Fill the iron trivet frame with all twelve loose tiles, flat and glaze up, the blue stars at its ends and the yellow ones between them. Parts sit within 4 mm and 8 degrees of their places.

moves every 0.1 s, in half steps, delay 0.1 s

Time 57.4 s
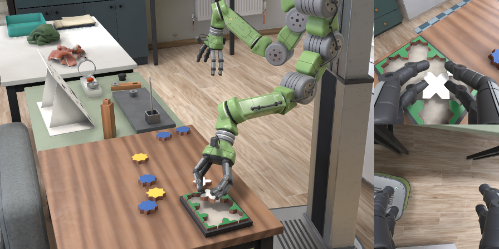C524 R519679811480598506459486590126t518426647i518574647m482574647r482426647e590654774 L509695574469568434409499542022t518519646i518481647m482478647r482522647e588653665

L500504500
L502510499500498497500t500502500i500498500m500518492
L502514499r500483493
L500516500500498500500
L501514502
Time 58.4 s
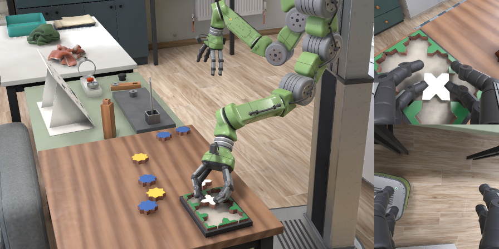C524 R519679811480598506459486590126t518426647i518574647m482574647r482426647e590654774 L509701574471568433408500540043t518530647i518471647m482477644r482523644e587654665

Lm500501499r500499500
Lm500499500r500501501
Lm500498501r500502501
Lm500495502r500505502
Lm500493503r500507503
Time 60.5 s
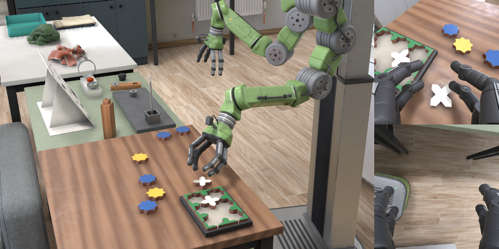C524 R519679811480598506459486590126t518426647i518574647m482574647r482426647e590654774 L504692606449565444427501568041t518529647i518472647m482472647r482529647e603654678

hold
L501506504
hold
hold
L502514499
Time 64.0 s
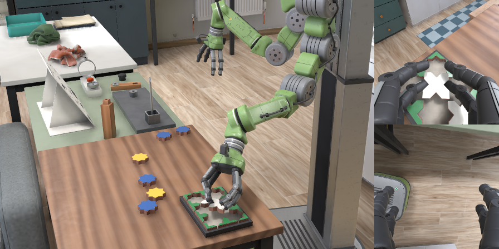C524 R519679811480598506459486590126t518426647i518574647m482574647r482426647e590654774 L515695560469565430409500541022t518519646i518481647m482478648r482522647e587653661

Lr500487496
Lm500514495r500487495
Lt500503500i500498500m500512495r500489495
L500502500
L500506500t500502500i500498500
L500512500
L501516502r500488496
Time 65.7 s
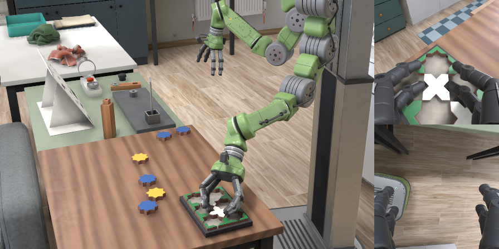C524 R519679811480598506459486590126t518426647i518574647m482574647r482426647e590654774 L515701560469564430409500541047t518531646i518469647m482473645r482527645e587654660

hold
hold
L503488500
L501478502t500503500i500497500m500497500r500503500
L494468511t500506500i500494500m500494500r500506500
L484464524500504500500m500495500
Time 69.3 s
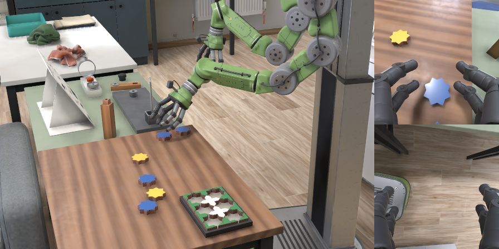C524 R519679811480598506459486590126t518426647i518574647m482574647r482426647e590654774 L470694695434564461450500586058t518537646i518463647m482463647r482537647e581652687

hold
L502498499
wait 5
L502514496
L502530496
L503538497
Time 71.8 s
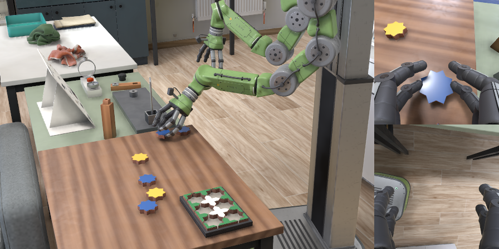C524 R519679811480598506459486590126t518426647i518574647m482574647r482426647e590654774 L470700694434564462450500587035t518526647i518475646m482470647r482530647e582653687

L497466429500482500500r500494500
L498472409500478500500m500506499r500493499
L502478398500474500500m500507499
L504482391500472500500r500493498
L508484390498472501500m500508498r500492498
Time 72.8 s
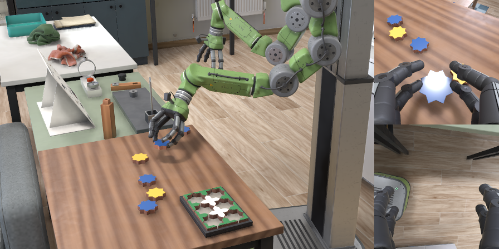C524 R519679811480598506459486590126t518426647i518574647m482574647r482426647e590654774 L472689647454565440420500560038t518527647i518473646m482470647r482529647e578651679

L529496393498474501500m500511497
L533498395498474501500r500489497
L536498395500474500500m500511497
L540500397500474500500m500512497r500488497
L544502398500474500500
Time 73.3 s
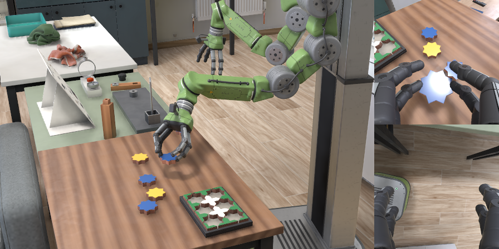C524 R519679811480598506459486590126t518426647i518574647m482574647r482426647e590654774 L480688619469565430409500541038t518527647i518473646m482470647r482529647e576650673

L546502400497474500500m500513497
L547502401497472500500r500487497
L551506406500472500500m500514497
L549510413500474500500
L544514425500478500500r500486496
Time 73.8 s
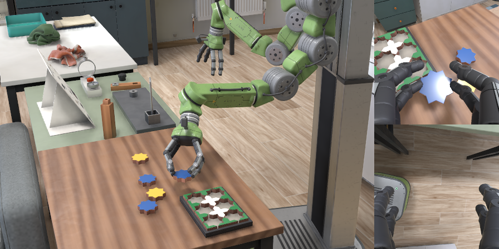C524 R519679811480598506459486590126t518426647i518574647m482574647r482426647e590654774 L492690592486565425402500518038t518527647i518473646m482471647r482529647e573649666

L537516442500482500500m500515497
L525516462500486500500r500485496
L516514478
L509508492498496501500m500516496r500485496
Lm500517496
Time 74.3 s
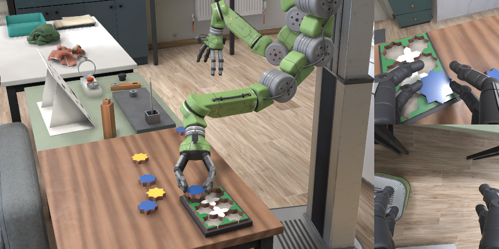C524 R519679811480598506459486590126t518426647i518574647m482574647r482426647e590654774 L500694579497565424400500504038t518527647i518473646m482470647r482529647e570649661

Lr500484496
hold
Lm500518495
Lr500483496
hold
L501500502m500519495
Lr500482495
L501498502m500519495
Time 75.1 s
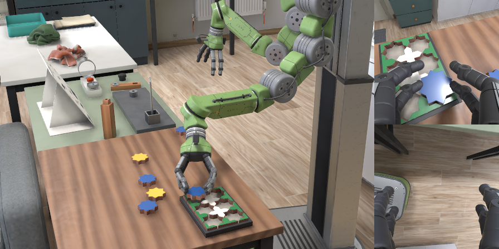C524 R519679811480598506459486590126t518426647i518574647m482574647r482426647e590654774 L500695578498564424400500503038t518527647i518473646m482471647r482529647e571649661

Lr500481495
Lm500520494
hold
L501500502t500503500i500497500m500518495r500483495
L501502502m500517495
L501506502i500498500
L501508502499500498500
L501510502
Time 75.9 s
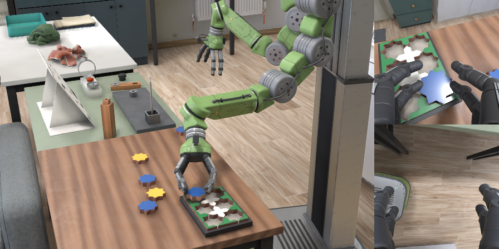C524 R519679811480598506459486590126t518426647i518574647m482574647r482426647e590654774 L500695579498564424400500503043t518530647i518471646m482471647r482529647e570649661

L501508502r500484495
Lt500505500i500495500m500511496r500489496
L503500500t500507500i500492500m500507496r500493496
Lm500506497r500494497
Lm500504498r500495498
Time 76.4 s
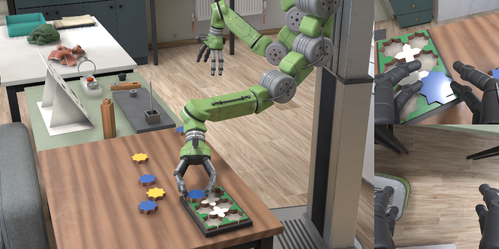C524 R519679811480598506459486590126t518426647i518574647m482574647r482426647e590654774 L500697579498564423400500503051t518534647i518467646m482471646r482530646e570649661

L501498502m500503499r500496499
Lm500502499r500498499
Lm500501500r500499500
Lm500499500r500501500
Lr500501501
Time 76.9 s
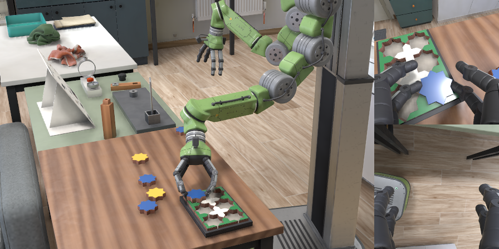C524 R519679811480598506459486590126t518426647i518574647m482574647r482426647e590654774 L500698579498564423400500503058t518537647i518463646m482469645r482531645e570649661

Lm500498501r500502501
Lm500497501r500503501
Lm500495501r500505501
hold
L501494502
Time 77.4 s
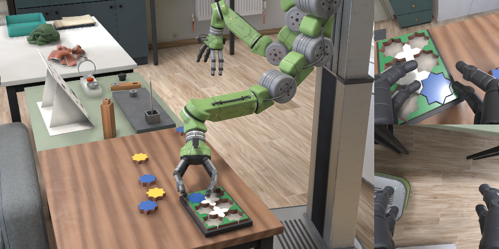C524 R519679811480598506459486590126t518426647i518574647m482574647r482426647e590654774 L500697579498564423400500503058t518537647i518463646m482465646r482535646e570649661

L501486502m500498500
L497476500500502500500
L487470498500504500500
L469470495500508500500
L449476493498514501500
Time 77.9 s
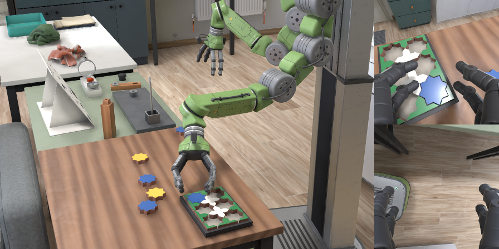C524 R519679811480598506459486590126t518426647i518574647m482574647r482426647e590654774 L498693578497564423400500505058t518537647i518463646m482463646r482537647e570649661

L430482492496520501500
L418490491496526501500
L413496491496528501500
L413502491497528503500
L423506493497524503500
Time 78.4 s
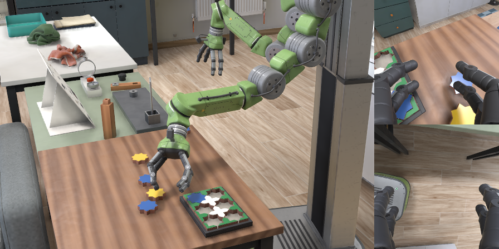C524 R519679811480598506459486590126t518426647i518574647m482574647r482426647e590654774 L478690576482562423403501524058t518537647i518463646m482463646r482537647e560644657

L435512495498520501500
L455516497498516501500
L472516498500510503500
L489514499500506503500
hold
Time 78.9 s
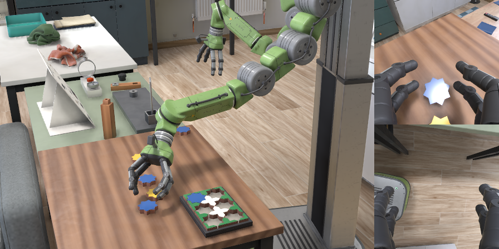C524 R519679811480598506459486590126t518426647i518574647m482574647r482426647e590654774 L464694575471560426407500537058t518537647i518463646m482463646r482537647e552639653

hold
L501498502500500500500
hold
L501498502
L501506502500502500500
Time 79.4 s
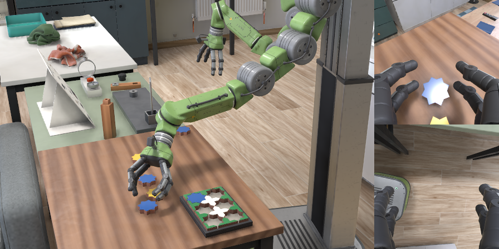C524 R519679811480598506459486590126t518426647i518574647m482574647r482426647e590654774 L464695575470560426407500537058t518537647i518463646m482463646r482537647e551639653

L503520500500506500500
L504532502500506500500
L504534502500504500500
L503530500t500495500i500505500m500505500r500495500
L501518502i500510500m500510500
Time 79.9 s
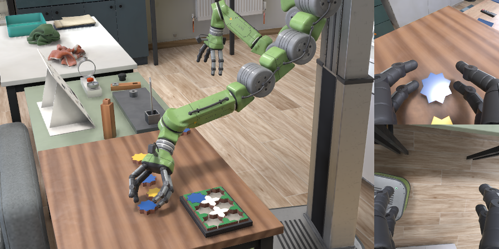C524 R519679811480598506459486590126t518426647i518574647m482574647r482426647e590654774 L464701575468560427409500541058t518537647i518463646m482463646r482537647e551640653

L501508502t500495500i500505500m500505500r500495500
Lt500495500i500505500m500505500r500495500
Lt500495500i500503500m500503500r500495500
Lt500496499i500506499m500506499r500494499
Lt500490496i500517495m500518495r500483495
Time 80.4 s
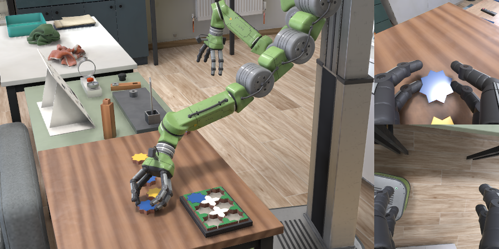C524 R519679811480598506459486590126t518426647i518574647m482574647r482426647e590654774 L464703575468560427409500541041t518528647i518471647m482470647r482531647e550640652

Lt500483494i500526491m500528491r500472491
Lt500487496i500519493m500525492r500475492
Lt500508503i500488504m500502500r500498500
Li500480507m500502501r500497501
L503496500
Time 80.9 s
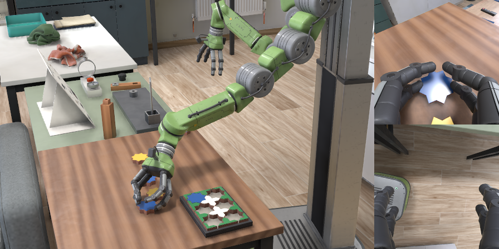C524 R519679811480598506459486590126t518426647i518574647m482574647r482426647e590654774 L464703575468560427409500541018t518520644i518486643m482471646r482530647e550640652

L503496500r500495500
Lm500505499r500494499
hold
Lm500506499r500494498
L501496502m500506499r500493498
L501488502m500507499
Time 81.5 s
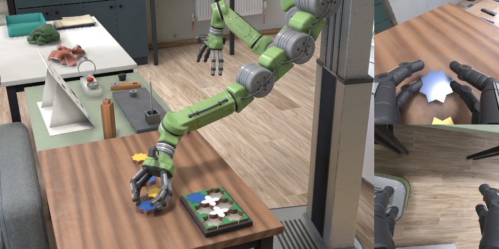C524 R519679811480598506459486590126t518426647i518574647m482574647r482426647e590654774 L464703575468560427409500541038t518527646i518473646m482470647r482530647e551640652

L504476502r500492498
L510462497500498500500m500508498
L522456489500496500500m500509498
L540454476500490500500r500491498
L561462466500484500500m500510498
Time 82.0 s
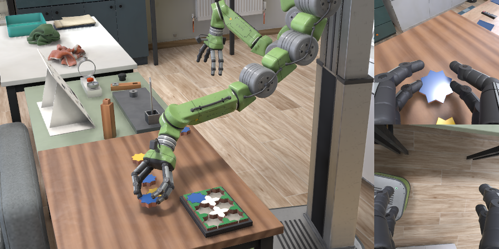C524 R519679811480598506459486590126t518426647i518574647m482574647r482426647e590654774 L467695573469560427408500539038t518527646i518473646m482470647r482529647e553641653

L577468455500480500500
L590478449500478500500m500511497r500490498
L596484449498476501500
L599492452497476500500m500511497r500489498
L597498453499476498500m500512497
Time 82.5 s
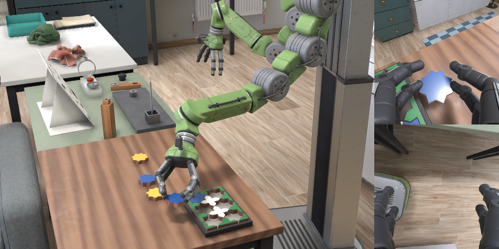C524 R519679811480598506459486590126t518426647i518574647m482574647r482426647e590654774 L488689561482560422402500522038t518527646i518473646m482471647r482530647e563644652

L594506456500478500500r500488498
L581510465500480500500
L566516475500484500500m500513497r500487497
L545516485499490498500
L528518492499494498500r500486497
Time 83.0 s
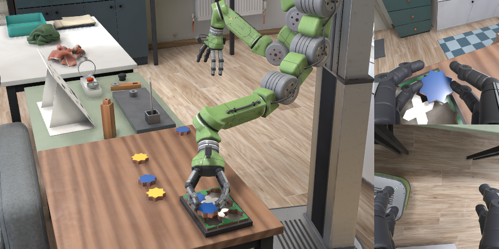C524 R519678811480598506459486590126t518426647i518574647m482574647r482426647e590654774 L509692551496561421400500505038t518527646i518473646m482471647r482530647e570647651

L513510497m500514497
Lr500485496
hold
Lm500515497
Lt500503500i500497500m500513497r500487496
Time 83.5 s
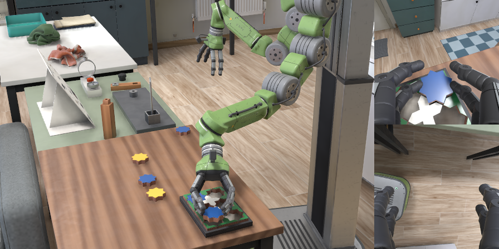C524 R519679811480598506459486590126t518426647i518574647m482574647r482426647e590654774 L511694551497560420400500503038t518527646i518473646m482471647r482529647e571647650

L501500502
L500504500501500502500t500502500
L500508500
L503510500
L504510502m500512496r500488497
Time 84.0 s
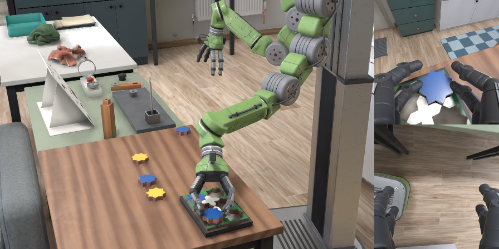C524 R519679811480598506459486590126t518426647i518574647m482574647r482426647e590654774 L511696550497561421400500503043t518530646i518470647m482471647r482529646e571647650

L503506503t500503500i500497500m500509497r500491497
L501502502t500507500i500493500m500504497r500496498
Lt500507500i500493500m500502498r500498498
Lm500501499r500499499
Lm500500499r500500499
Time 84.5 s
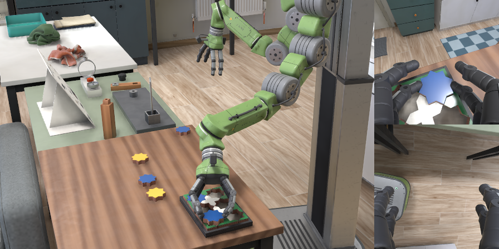C524 R519679811480598506459486590126t518426647i518574647m482574647r482426647e590654774 L511697550497561421400500503056t518536646i518464647m482470645r482530645e571648650

Lm500499500r500501500
Lm500498500r500502500
Lm500497501r500503501
Lm500496501r500505501
Lm500496501r500505501
Lm500497501
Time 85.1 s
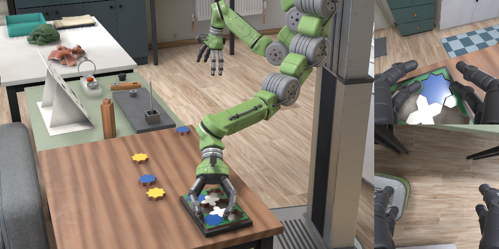C524 R519679811480598506459486590126t518426647i518574647m482574647r482426647e590654774 L511697550497561421400500503058t518537646i518463646m482466646r482534646e571648650

hold
hold
Lm500499500
L501500502
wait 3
L501486502
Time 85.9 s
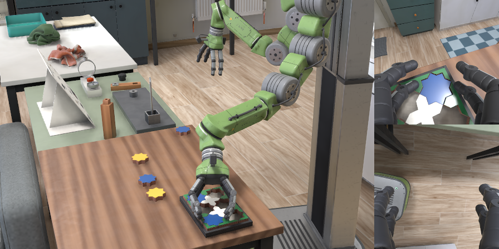C524 R519679811480598506459486590126t518426647i518574647m482574647r482426647e590654774 L511698550497561421400500503058t518537646i518463646m482463647r482537646e571648650

L498476504498502501500
L489468515500506500500
L477468528500512500500
L458470544500520500500
L443478560501528502500
